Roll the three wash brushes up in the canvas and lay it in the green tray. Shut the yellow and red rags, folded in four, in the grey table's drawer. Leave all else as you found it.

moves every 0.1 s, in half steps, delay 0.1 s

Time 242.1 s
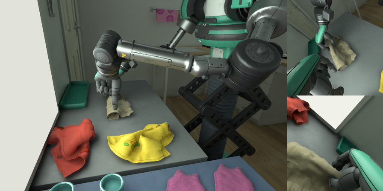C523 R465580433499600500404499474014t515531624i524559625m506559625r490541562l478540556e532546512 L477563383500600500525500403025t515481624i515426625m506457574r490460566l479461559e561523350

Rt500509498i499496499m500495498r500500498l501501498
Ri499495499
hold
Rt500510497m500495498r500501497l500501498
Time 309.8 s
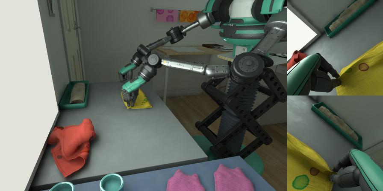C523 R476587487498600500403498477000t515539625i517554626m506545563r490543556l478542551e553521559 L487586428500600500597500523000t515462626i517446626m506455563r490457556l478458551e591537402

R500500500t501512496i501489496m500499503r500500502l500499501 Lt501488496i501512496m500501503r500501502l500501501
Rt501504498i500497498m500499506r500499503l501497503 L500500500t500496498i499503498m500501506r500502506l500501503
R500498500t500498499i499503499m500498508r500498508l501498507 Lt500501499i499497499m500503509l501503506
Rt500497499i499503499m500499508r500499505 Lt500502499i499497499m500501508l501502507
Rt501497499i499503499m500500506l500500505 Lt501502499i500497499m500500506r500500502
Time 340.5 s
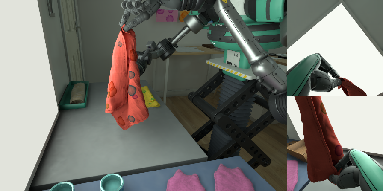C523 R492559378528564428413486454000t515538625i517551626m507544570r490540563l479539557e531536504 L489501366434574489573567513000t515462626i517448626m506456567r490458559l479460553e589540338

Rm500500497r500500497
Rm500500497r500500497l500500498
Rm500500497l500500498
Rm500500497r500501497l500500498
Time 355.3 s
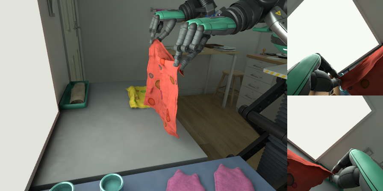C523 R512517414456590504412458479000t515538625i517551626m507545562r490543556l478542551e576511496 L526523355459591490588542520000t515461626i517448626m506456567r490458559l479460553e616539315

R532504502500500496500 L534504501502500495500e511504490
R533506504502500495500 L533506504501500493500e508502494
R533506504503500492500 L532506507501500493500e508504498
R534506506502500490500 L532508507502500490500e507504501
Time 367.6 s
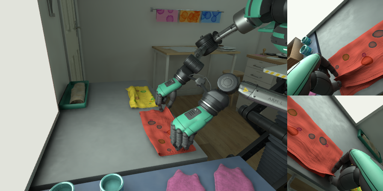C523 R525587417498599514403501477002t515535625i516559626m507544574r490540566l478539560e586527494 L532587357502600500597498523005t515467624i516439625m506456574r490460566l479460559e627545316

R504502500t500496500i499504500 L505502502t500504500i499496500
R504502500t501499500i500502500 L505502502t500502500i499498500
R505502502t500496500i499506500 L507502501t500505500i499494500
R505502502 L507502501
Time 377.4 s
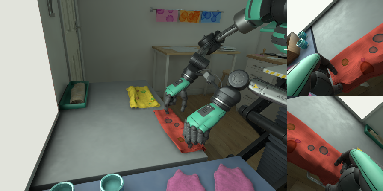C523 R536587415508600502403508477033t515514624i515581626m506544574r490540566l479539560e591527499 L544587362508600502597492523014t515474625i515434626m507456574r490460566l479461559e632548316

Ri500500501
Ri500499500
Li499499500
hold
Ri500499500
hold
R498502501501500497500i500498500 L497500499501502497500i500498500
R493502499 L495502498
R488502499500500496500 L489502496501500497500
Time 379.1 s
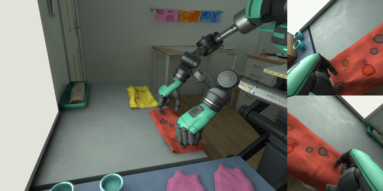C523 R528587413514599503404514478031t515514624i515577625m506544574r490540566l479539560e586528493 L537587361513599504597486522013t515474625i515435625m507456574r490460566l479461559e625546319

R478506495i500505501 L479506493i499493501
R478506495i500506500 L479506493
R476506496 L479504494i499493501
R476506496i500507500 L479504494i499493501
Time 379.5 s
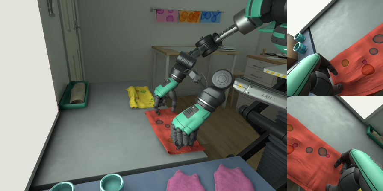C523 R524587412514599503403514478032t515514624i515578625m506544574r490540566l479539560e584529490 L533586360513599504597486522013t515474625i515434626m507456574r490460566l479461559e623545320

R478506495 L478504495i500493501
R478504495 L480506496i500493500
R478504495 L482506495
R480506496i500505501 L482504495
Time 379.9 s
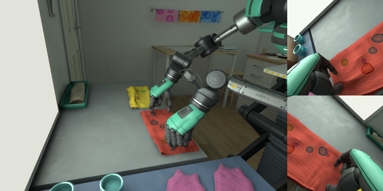C523 R519587411514599503403514478033t515514624i515580625m506544574r490540566l479539560e582529488 L529586359513599504597486522014t515474625i515433625m507456575r490460566l479461559e620544321

R483506497i500504501 L483504497i499494501
R486506498i500504501 L486504498
R488506497 L489504496i499496501
L492504497
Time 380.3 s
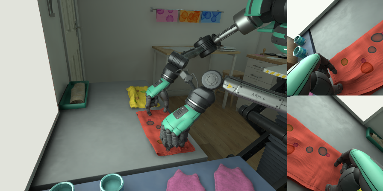C523 R516586411514599503403514478033t515514624i515580626m506544574r490540566l479539560e581529486 L526586358513599504597486522015t515474625i515431625m507456575r490460566l479461559e618544322

R496506500 Li499497501
R498506501i500503500 Li499497501
Li499498501
Lt500502500i499496501
R500500500 L499500498t501504500i500493500
R500492500500500500500 L500492500498502501500
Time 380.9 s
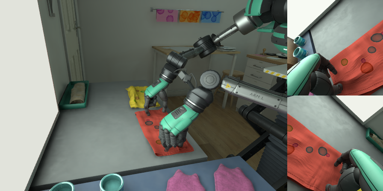C523 R515586410514599503403514478033t515514624i515580626m506544574r490540566l479539560e581529486 L525586358513599504597487522016t515474625i515431626m507456574r490460566l479461559e618543322

R501478502499498503500i500502499 L500478500498506501500i500493500
R504464503498498505500t500502500 L498462501497508504500t500501500i500499500
R511464508497498512500t500505500i500494500 L497456504498514505500t499504500i500499500
R519472515494496521500i500490500 L499462507501522506500
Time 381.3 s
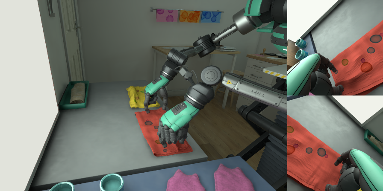C523 R516581411511599502403511477033t515515624i515583625m506544574r490540566l479539560e582528489 L525581358511599501598489518022t515478625i515425626m507456574r490460566l479461559e617542320

R525480519493494526500t500504500i500495500 L496468511501526506500t500504500i500500499
R527484523493494526500t500504500i500495500 L495470512501528506500
R528486524493494526500i500497500 L493472512500528504500
R529488524491494527500t500499500i500499500 L494474510500528504500
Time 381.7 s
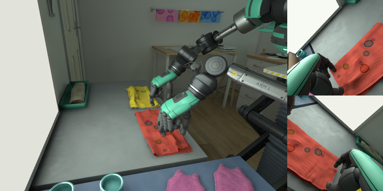C523 R520577415492600497404492473024t515520625i515575625m506544574r490540566l479539560e590525500 L524574360507600500600493499026t515482625i515425625m507456574r490460566l479461559e616541317

R528488522491494527500t500501500i500498500 L495474512501528506500
R528488522491494527500t500506499i500494499m500500499r500500499l500500499 L495472512503528505500
R527488523491494527500t500501500i500499500m500500501r500501500l501500500 L494474510503526505500
R527490523493494526500m500500501l501500500 L494476510500526504500
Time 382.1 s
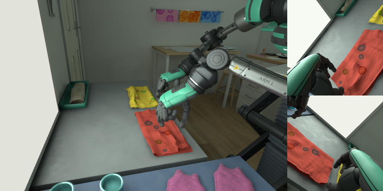C523 R525574419473596490409472470019t515523624i515571625m506544574r490540566l479539559e599520509 L522569363503600500598497479026t515482625i515425625m507456574r490460566l479461559e615538315

R520492517494494521500m500500501l500500501 L495482509500520504500
R514494511495496513500 L496486506502514504500
hold
R503498501499500503500 L500498500500502500500
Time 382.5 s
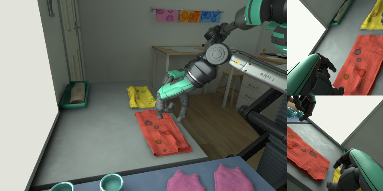C523 R529573423461591486414459469022t515521625i515573625m506543575r490541566l479539560e603517513 L521565364500600500594500466026t515482625i515425625m507456574r490460566l479461559e614537314

R500500500r500499500
hold
Rt500503500i500499500
R505502502499500503500i500498500
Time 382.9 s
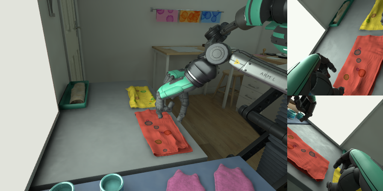C523 R529573423461591485415458469021t515522625i515572625m506543575r490540566l479539560e603517513 L521565364500600499594499466026t515482625i515425625m507456574r490460566l479461559e614537314

R513506505497500508500t500507499i500494499m500500498r500501498l500500498
R529514508495498513500t500501500i500497500m500500499r500501500l501500500
R543520515493496521500t500504499i500497499r500500499l500500499
R551524517491496527500t500498500i500500501m500500501r500500501l500500501e536496514
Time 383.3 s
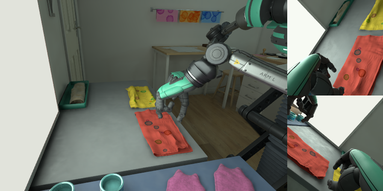C523 R534575424453586482419449469015t515526624i515569625m506543573r490541566l479539559e608516515 L521565364501600499594499466026t515482625i515425625m507456574r490460566l479461559e614537314

R554526518489496528500t500499500
R552530515487496529500t500501500i500499500
R547534515487496529500t500500501i500499500
R539542512489496528500
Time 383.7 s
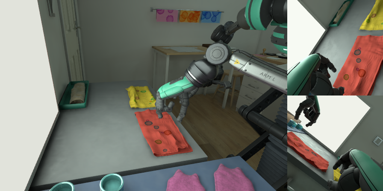C523 R544581428437573474432432472014t515526624i516568625m506543574r490540566l478539560e615518516 L521565364501600500594499466026t515482625i515425625m507456574r490460566l479461559e614537314

R529550508490496525500t500499500
R519556506490496525500
R512560505489496523500
R511560504491496522500
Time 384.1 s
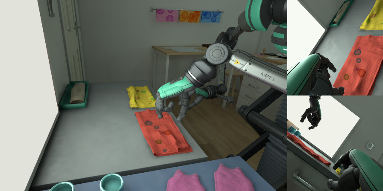C523 R548592429426559468446419476015t515526624i515569626m506543574r490541566l478539560e620528511 L521565364501600499594499466026t515482625i515425625m507456574r490460566l479461559e614537314

R511558504492496520500
R508546503493498517500
R505530502495498512500
R503514501
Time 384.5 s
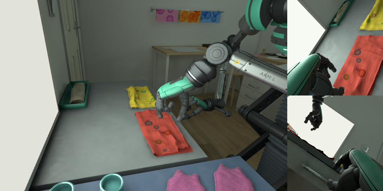C523 R550602429420547463457412480016t515525624i515569626m506543574r490541566l478539560e620536503 L521565364500600499594499466026t515482625i515425625m507456574r490460566l479461559e614537314

hold
R500500500
hold
Rt500501500i500499500
R497502499
R494504496
R489506492
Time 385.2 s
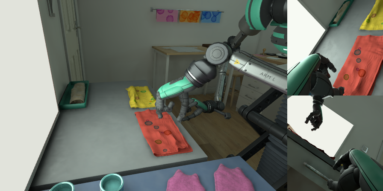C523 R549602429420547463457412480015t515526624i516568626m506543574r490541566l478539560e620537502 L521565364500600499594499466026t515482625i515425625m507456574r490460566l479461559e614537314

R483510488
R479514488
R478514486
R477514489
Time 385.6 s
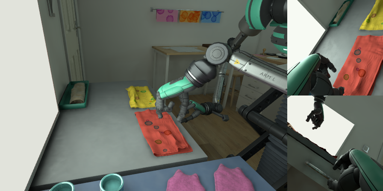C523 R546605427420547463457412480014t515526624i516568626m506543574r490541566l478539560e619540498 L521565364501600499594499466026t515482625i515425625m507456574r490460566l479461559e614537314

R477514489
R477514489
R479512488
R484510490
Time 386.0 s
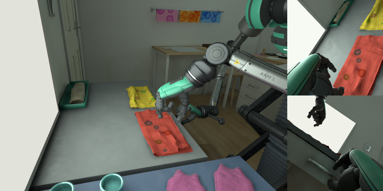C523 R541608425420547463457412480014t515526624i516568626m506543574r490541566l478539560e616543494 L521565364500600499594499466026t515482625i515425625m507456574r490460566l479461559e614537314

R488506495
R495504498
hold
hold
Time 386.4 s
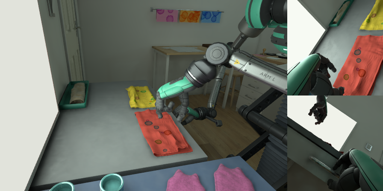C523 R539609424420548463457412480014t515526624i516568626m506543574r490541566l478539560e615544493 L521565364500600499594499466026t515482625i515425625m507456574r490460566l479461559e614537314

R500498500
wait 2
Rt500504500i500495500
Ri500494500
Rt500504500i500494500
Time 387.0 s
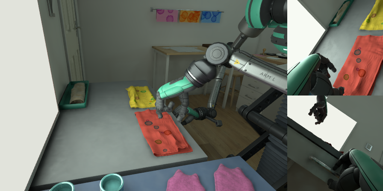C523 R539609423420548463457412480010t515529624i516565626m506543574r490541566l478539560e615544493 L521565364501600499594499466026t515482625i515425625m507456574r490460566l479461559e614537314

Rt500504500i500494499
Ri501494500
Rt500503500i501494500
Rt500504500
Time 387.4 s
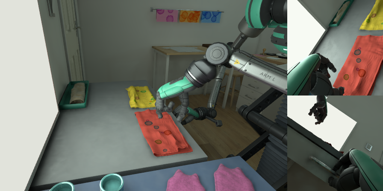C523 R539609424420548463457412480003t515533624i516558626m506543574r490541566l478539560e615544493 L521565364501600499594499466026t515482625i515425625m507456574r490460566l479461559e614537314

Ri500494500
Rt499504500i500495499
Rt499504500i500495499
Rt500504500i501498499
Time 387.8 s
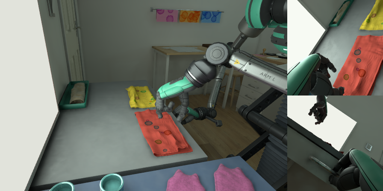C523 R539609423420547463457412480000t515537624i516553626m506543574r490541566l478539560e615544493 L521565364501600499594499466026t515482625i515425625m507456574r490460566l479461559e614537314

Rt500504500i500499500
Rt501504499i501494498
Rt502516494i503481492m500500498r500500498l501500498
Rt503527486i506469483m500500497r500500497
Rt504532483i507466480m500500497l501500497
R506498499i505467480m500500497r500500497l501500497
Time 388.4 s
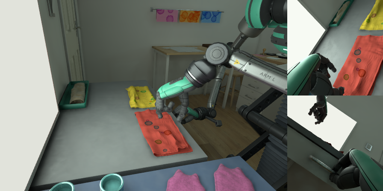C523 R538609424420548463457412480000t516541623i518551625m506543572r490540564l479539558e615544493 L521565364501600499594499466026t515482625i515425625m507456574r490460566l479461559e614537314

R509498500i506468481m500500497r500500497
R512498503m500500497l500500498
R517496503m500500497r500500497l500500498
R520496504
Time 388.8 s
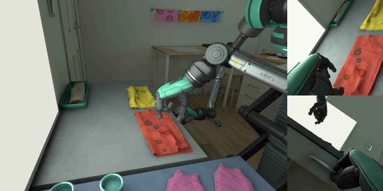C523 R538609423420548463457412480000t515541623i517551625m506544568r491540561l479539555e615544493 L521565364501600499594499466026t515482625i515425625m507456574r490460566l479461559e614537314

R522498505m500500497r499500497l500501498
R524498504
R525498506m500500497r500501498l500501498
R525498506
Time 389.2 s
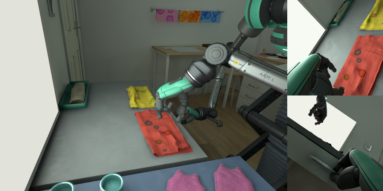C523 R540609424420547463457412480000t515541623i517551625m506544565r490540558l479540553e616544493 L521565364501600499594499466026t515482625i515425625m507456574r490460566l479461559e614537314

R524498504
R522498505m500501499r499501499l500501499
R522496505
R520496504
